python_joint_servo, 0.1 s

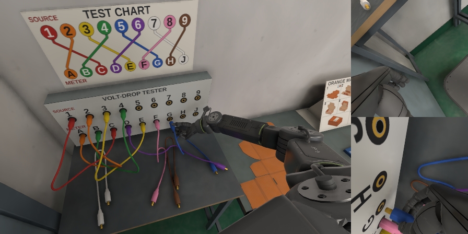R joints 35 51 -61 71 134 -33 94, 573 -244 975, 60 80 8, 2 8 -100, 14, tips 13 26 104, 20 53 105, 6 53 105, -9 36 47, -18 35 42. L joints -52 5 0 114 0 -46 0, 123 222 793, -34 7 -94, -94 4 34, 81, tips 13 10 103, 18 -89 104, 3 -90 105, -11 -90 102, -24 -88 86. Torso joints 904. Base. Head -26 47. Camera 123 -36 1574, 61 -30 -73, -43 -90 0
right.servo_j([0.609, 0.895, -1.069, 1.239, 2.337, -0.578, 1.635])
right.gripper.move(0.014)
right.move_thumb(0.013, 0.026, 0.104)
right.move_index(0.020, 0.053, 0.105)
right.move_middle(0.006, 0.053, 0.105)
right.move_ring(-0.009, 0.036, 0.047)
right.move_little(-0.018, 0.035, 0.042)
left.servo_j([-0.905, 0.083, -0.001, 1.997, 0.002, -0.794, 0.006])
left.gripper.move(0.081)
left.move_thumb(0.013, 0.010, 0.103)
left.move_index(0.018, -0.089, 0.104)
left.move_middle(0.003, -0.090, 0.105)
left.move_ring(-0.011, -0.090, 0.102)
left.move_little(-0.024, -0.088, 0.086)
torso.move(0.904)
base.move(0.000, 0.000, 0.000)
head.move(-0.449, 0.820)

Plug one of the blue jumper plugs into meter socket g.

right.servo_j([0.627, 0.874, -1.068, 1.200, 2.333, -0.597, 1.634])
right.gripper.move(0.000)
right.move_thumb(0.015, 0.044, 0.098)
right.move_index(0.019, 0.044, 0.102)
right.move_middle(0.005, 0.045, 0.101)
